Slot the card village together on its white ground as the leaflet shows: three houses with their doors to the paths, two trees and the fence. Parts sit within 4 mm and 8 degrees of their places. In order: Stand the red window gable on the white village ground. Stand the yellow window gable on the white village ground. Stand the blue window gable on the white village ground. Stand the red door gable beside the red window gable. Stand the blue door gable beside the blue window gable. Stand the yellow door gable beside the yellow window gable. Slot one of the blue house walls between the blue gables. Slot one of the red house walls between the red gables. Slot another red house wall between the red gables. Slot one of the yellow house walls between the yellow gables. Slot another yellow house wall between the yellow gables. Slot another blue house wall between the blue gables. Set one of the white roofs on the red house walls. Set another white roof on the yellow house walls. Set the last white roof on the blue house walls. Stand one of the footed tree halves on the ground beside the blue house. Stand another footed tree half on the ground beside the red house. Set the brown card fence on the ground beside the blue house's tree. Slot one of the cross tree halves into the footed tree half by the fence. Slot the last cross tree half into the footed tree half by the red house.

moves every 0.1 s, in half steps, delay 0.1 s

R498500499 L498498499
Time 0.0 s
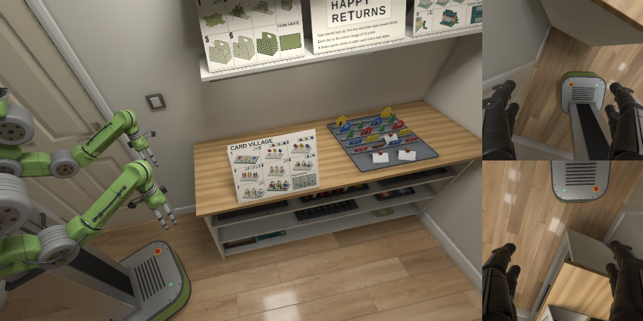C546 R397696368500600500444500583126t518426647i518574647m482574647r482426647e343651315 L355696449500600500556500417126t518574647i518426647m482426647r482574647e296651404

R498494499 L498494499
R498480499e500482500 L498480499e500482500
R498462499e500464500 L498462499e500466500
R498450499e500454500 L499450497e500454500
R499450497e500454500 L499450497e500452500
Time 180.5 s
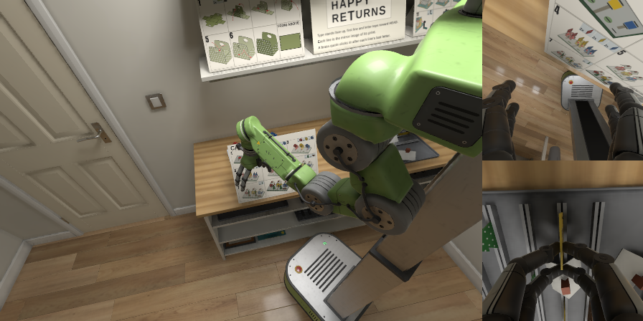C546 R709720496500600500517500401000t519493646i518506646m482505645r482495646e660640438 L493681395500600500579500561126t518574647i518426647m482426647r482574647e543636339

R476444499
R462450498500500500500
R455462499
R455476499
R466492500
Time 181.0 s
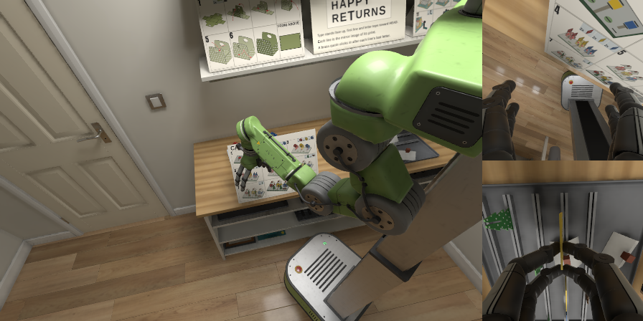C546 R701707496501600501517501401000t519493646i518506646m482505645r482495646e654642434 L493681395500600500579500561126t518574647i518426647m482426647r482574647e543636339

R479502498
R489502499
hold
hold
hold
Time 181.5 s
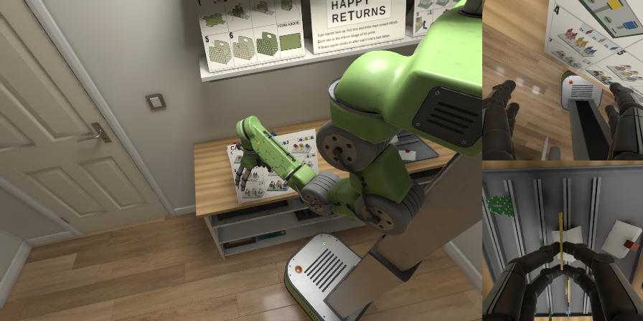C546 R696707497500600500517500401000t519493646i518506646m482505645r482495646e652643433 L493681395500600500579500561126t518574647i518426647m482426647r482574647e543636339

B500501500
B503507500
B509517499
B516529498
B522540498
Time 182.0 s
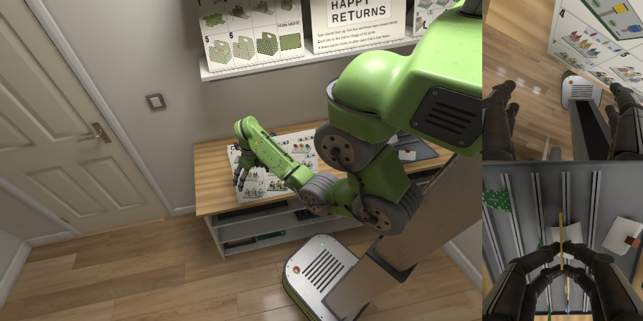C546 R693707495499600500517500401000t519493646i518506646m482505645r482495646e648643432 L489681394499600500579501561126t518574647i518426647m482426647r482574647e539636338

B526549498
B528553497
R496498498 B528554497
B527552498
B524546498
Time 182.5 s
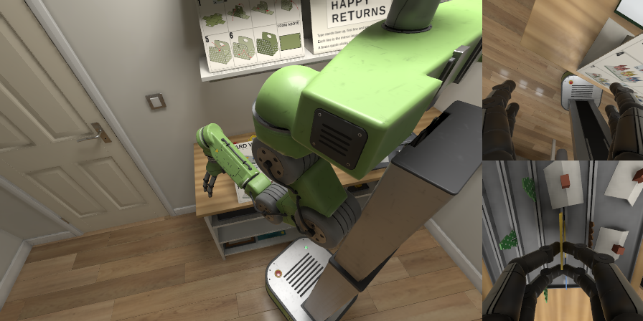C546 R661706489501600500516500401000t519493646i518506646m482505645r482495646e620643427 L457682390500600500580500561126t518574647i518426647m482426647r482574647e510636334

B520538498
B515528498
B508516499
hold
hold
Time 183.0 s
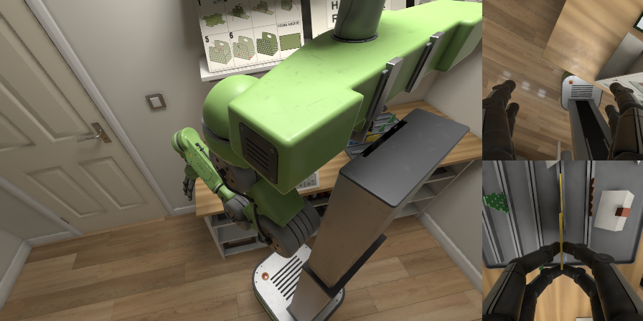C546 R644706485501600500515500401000t519493646i518506646m482505645r482495646e600643423 L439682387501600500580500560126t518574647i518426647m482426647r482574647e490636331

hold
hold
hold
hold
hold
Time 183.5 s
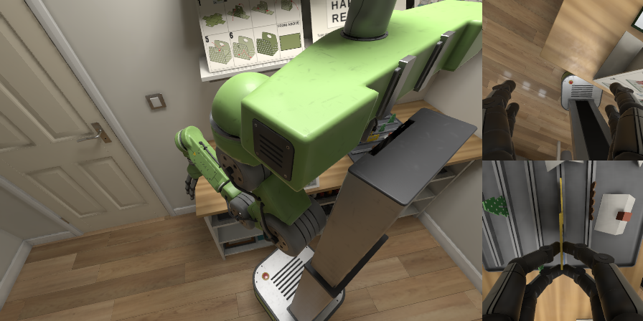C546 R646707486500600500515500401000t519493646i518506646m482505645r482495646e601643423 L442681388500600500580500560126t518574647i518426647m482426647r482574647e490636331

hold
hold
hold
R493488501
R479476507
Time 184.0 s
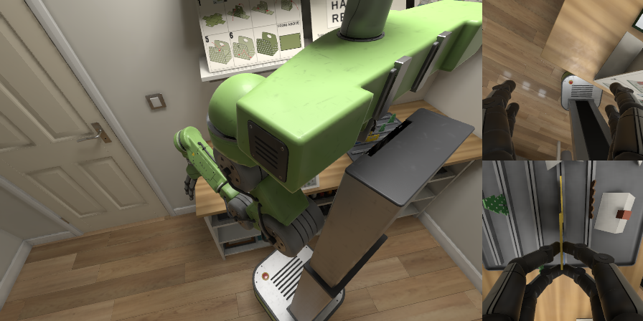C546 R646707486500600500515500401000t519493646i518506646m482505645r482495646e600643423 L441681388500600500580500560126t518574647i518426647m482426647r482574647e490636331

R457476514500504500500
R437482522500510500500
R420488529500518500500
R410492533500524500500
R402492531500530500500
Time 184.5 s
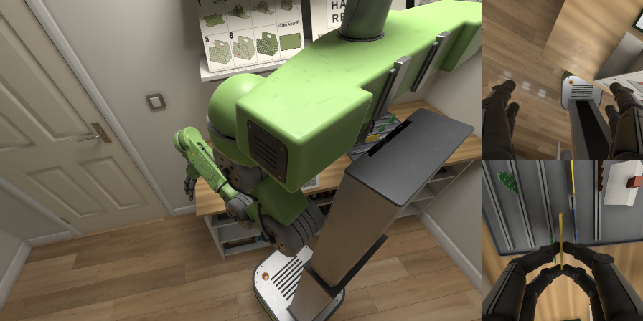C546 R630702492501600500505500400000t519493646i518506646m482505645r482495646e595644424 L441681388500600500580500560126t518574647i518426647m482426647r482574647e490636331

R400492530500532500500
R399490527501532503500
R398490525501530503500
R395492521499530502500
R396492519500532500500
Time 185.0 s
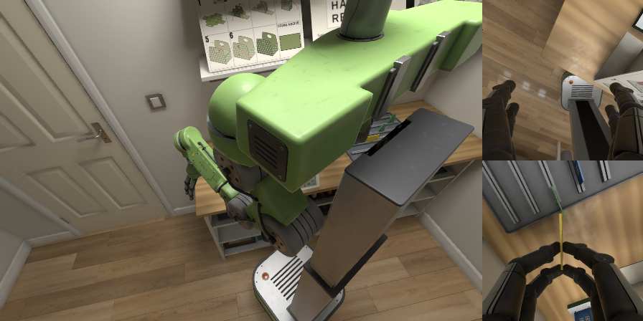C546 R603700500501600500476500403000t519493646i518506646m482505645r482495646e584645426 L441681388500600500580500560126t518574647i518426647m482426647r482574647e490636331

R395492517502532501500
R394490514501532503500
R394490510501532503500
R395490508500532500500
R394490505500532500500
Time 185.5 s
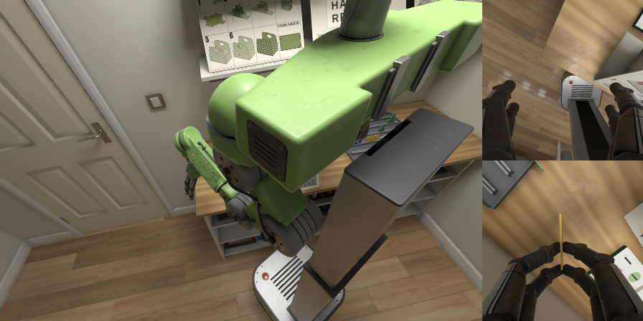C546 R574698505501600500448500414000t519493646i518506646m482505645r482495646e574646428 L441681388500600500580500560126t518574647i518426647m482426647r482574647e490636331

R394490502501532503500
R395490499501532503500
R394490496501532503500
R394490492502532501500
R395490490500532500500
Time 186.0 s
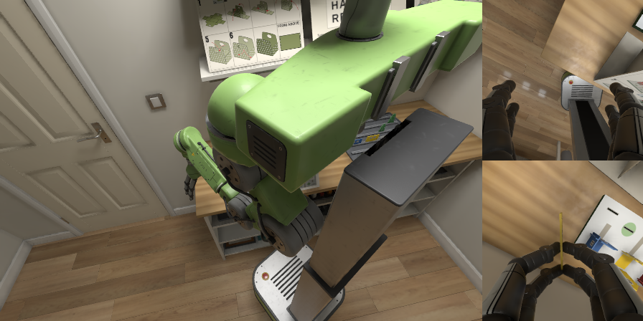C546 R545696506501600500425501434000t519493646i518506646m482505645r482495646e564645431 L441681388500600500580500560126t518574647i518426647m482426647r482574647e490636331

R394490487499532502500
R395492485501532503500
R395492481501532503500
R396490479501532503500
R398490476500530500500
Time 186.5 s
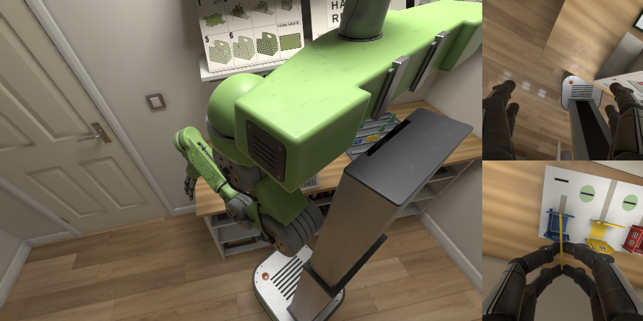C546 R516694502500600500409500459000t519493646i518506646m482505645r482495646e551642433 L441681388500600500580500560126t518574647i518426647m482426647r482574647e490636331

R403492474500528500500
R412498476501520503500
R424506477501510503500
R446518482
R468528488
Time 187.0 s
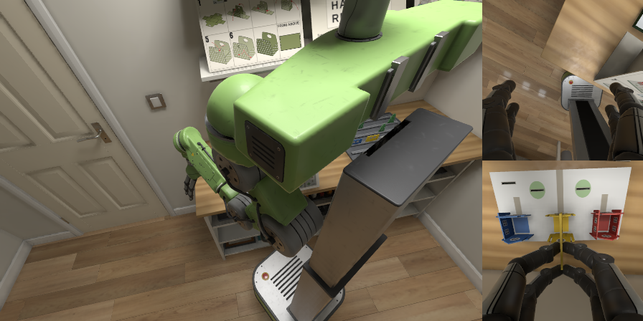C546 R492695496501600500403501477000t519493646i518506646m482505645r482495646e538637434 L441681388500600500580500560126t518574647i518426647m482426647r482574647e490636331

R487530494
R497522496
hold
R504502497
hold
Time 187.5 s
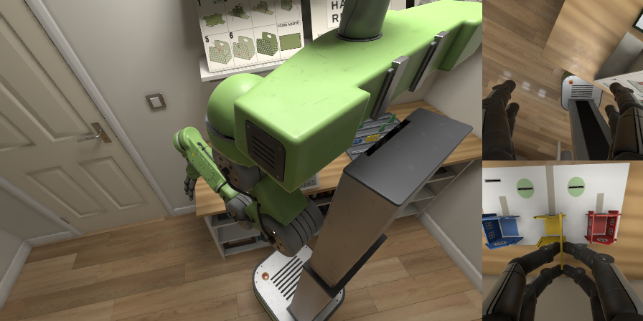C546 R489701495500600500403500476000t519493646i518506646m482505645r482495646e536637434 L441681388500600500580500560126t518574647i518426647m482426647r482574647e490636331

hold
R500506500501500498500
R498514499502500496500
R498516499
R500514500
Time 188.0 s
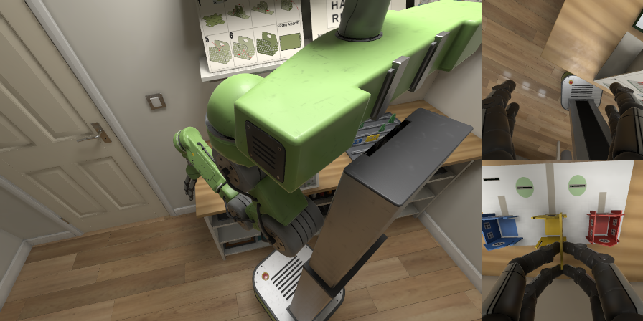C546 R489703495502600501403502476000t519493646i518506646m482505645r482495646e535637434 L441681388500600500580500560126t518574647i518426647m482426647r482574647e490636331

R503516499
R504520497500500500500
R502520496
R501520498
R501520498
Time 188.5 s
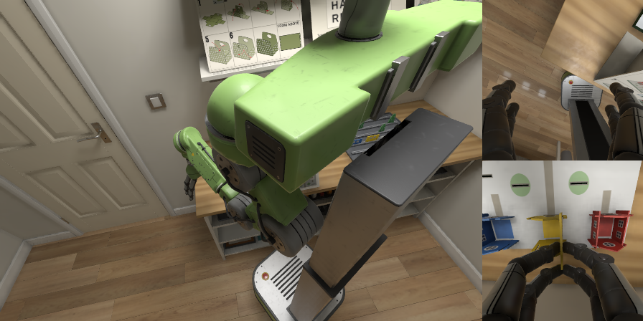C546 R489708495502600500403502476000t519493646i518506646m482505645r482495646e535636434 L441681388500600500580500560126t518574647i518426647m482426647r482574647e490636331

R501522498
R501516498
R503512499
R504512497
R503508499
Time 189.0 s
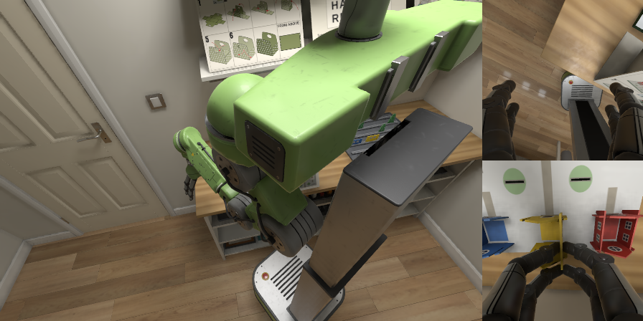C546 R489714495502600500403502476000t519493646i518506646m482505645r482495646e534636435 L441681388500600500580500560126t518574647i518426647m482426647r482574647e490636331

R501504498
hold
hold
hold
hold
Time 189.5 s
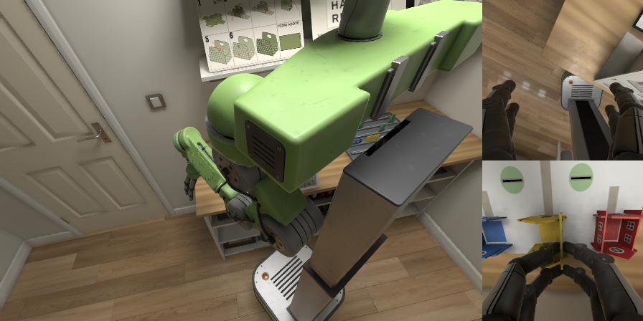C546 R489715495502600501403502476000t519493646i518506646m482505645r482495646e534635435 L441681388500600500580500560126t518574647i518426647m482426647r482574647e490636331

hold
R504506497
R502514496
R501518498
R501516498
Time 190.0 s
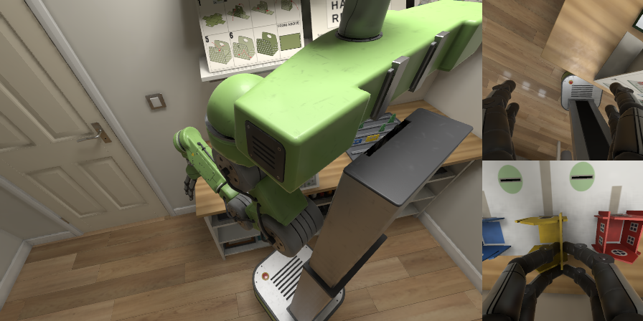C546 R489717495502600500403502476000t519493646i518506646m482505645r482495646e534635436 L441681388500600500580500560126t518574647i518426647m482426647r482574647e490636331

R501514498
R502510496
hold
R504500497
hold
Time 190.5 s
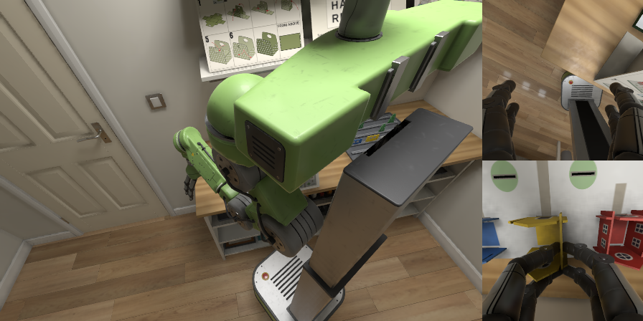C546 R489720495502600501403502476000t519493646i518506646m482505645r482495646e533633437 L441681388500600500580500560126t518574647i518426647m482426647r482574647e490636331

hold
Rt500510495i500485493m500487493r500514493
Rt500504498i500495498m500495498r500505498
R502498496t500499500i500501500m500501500r500499500
Rt500499500i500501500m500501500
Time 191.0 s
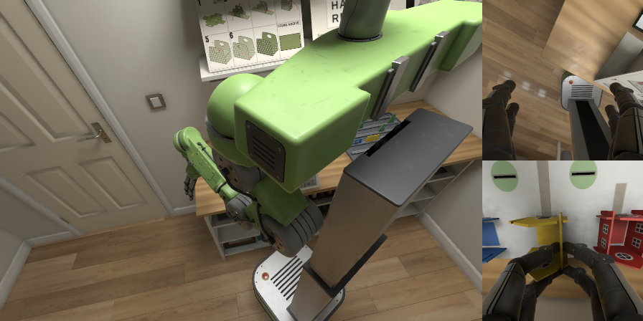C546 R489720495502600501403502476000t519492646i518506647m482506646r482494646e533633437 L441681388500600500580500560126t518574647i518426647m482426647r482574647e490636331

Rt500498500i500501500m500501500r500498500
R503498499t500498500i500502500m500502500r500498500
Rt500494500i500507500m500505500r500494500
Rt500495500m500506500r500494500
Rt500497500
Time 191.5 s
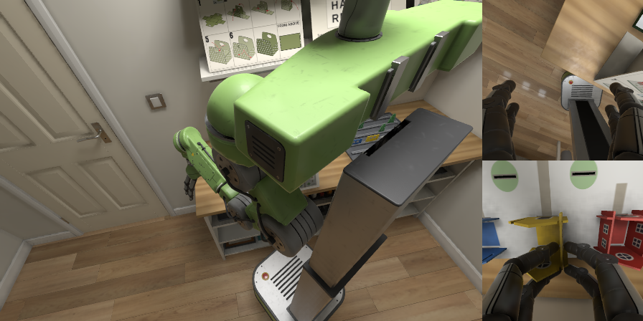C546 R489720495502600501403502476009t519487646i518511647m482510646r482489646e533633437 L441681388500600500580500560126t518574647i518426647m482426647r482574647e490636331

R502496496m500503501r500497501
R502482496m500502501
R503464499
R504444500
R514432503
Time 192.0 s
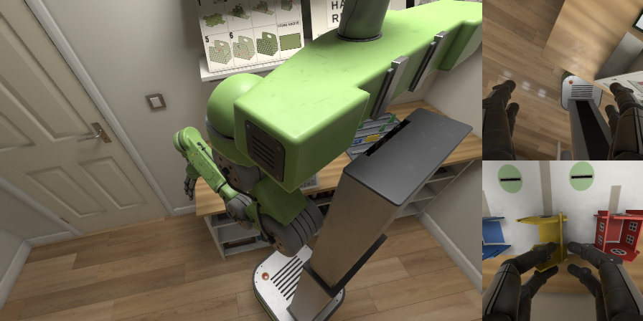C546 R489715495502600501403502476013t519485646i518514647m482514647r482485647e534635435 L441681388500600500580500560126t518574647i518426647m482426647r482574647e490636331

R543436517498496499500
R571448531498492499500
R590470539498484499500
R601488540498478499500
R606498538498474499500
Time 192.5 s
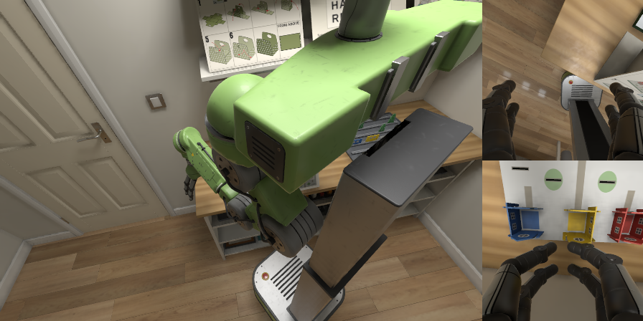C546 R505702502501600500405502468014t519485646i518515647m482515647r482485647e542639435 L441681388500600500580500560126t518574647i518426647m482426647r482574647e490636331

R605502535500472500500
R603504532501472498500
R605506526501472498500
R607504523500470500500
R607506518500470500500
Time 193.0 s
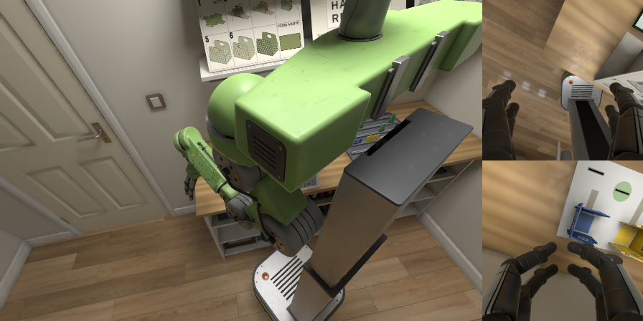C546 R533703512501600501417501444014t519485646i518515647m482515647r482485647e555641437 L441681388500600500580500560126t518574647i518426647m482426647r482574647e490636331

R606504515501470498500
R608504512501472498500
R608504507500472500500
R608506503500470500500
R608504498501470498500
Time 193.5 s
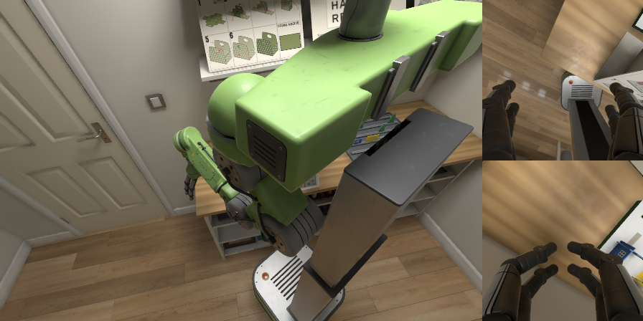C546 R563705516500600501435500424014t519485646i518515647m482515647r482485647e568642438 L441681388500600500580500560126t518574647i518426647m482426647r482574647e490636331

R607504496501470498500
R607504491499470497500
R607504487499470497500
R607504482500470500500
R606504477500470500500
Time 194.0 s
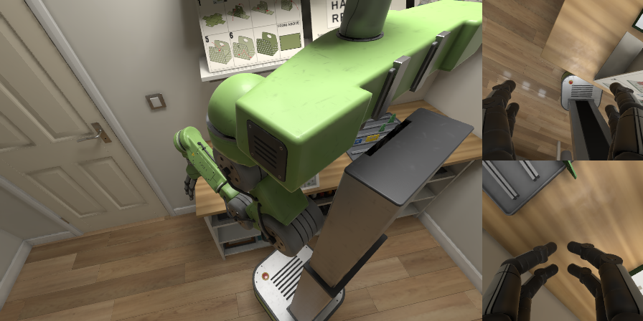C546 R592707514500600500460500409014t519485646i518515647m482515647r482485647e579642437 L441681388500600500580500560126t518574647i518426647m482426647r482574647e490636331

R606504473501470498500
R603504469501470498500
R603504464500470500500
R602504462500472500500
R599502458501472498500
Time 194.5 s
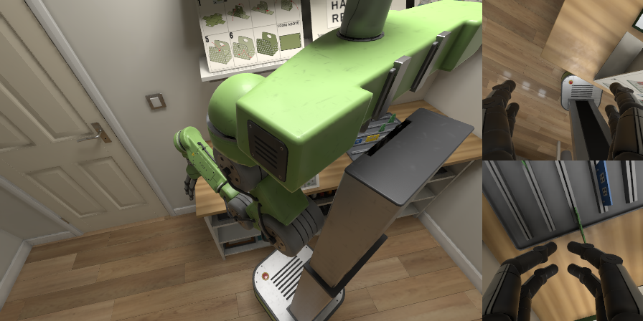C546 R621709506499600500487500401014t519485646i518515647m482515647r482485647e591642435 L441681388500600500580500560126t518574647i518426647m482426647r482574647e490636331

R599502456499472497500
R598504453498472499500
R594504451500474500500
R587504452501480498500
R577502454501486498500
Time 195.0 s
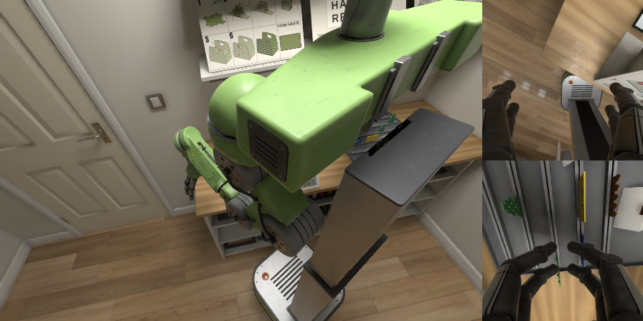C546 R647710494499600500512500401014t519485646i518515647m482515647r482485647e603640431 L441681388500600500580500560126t518574647i518426647m482426647r482574647e490636331

R563504460
R547510465
R529514479
R515516488
R505510494
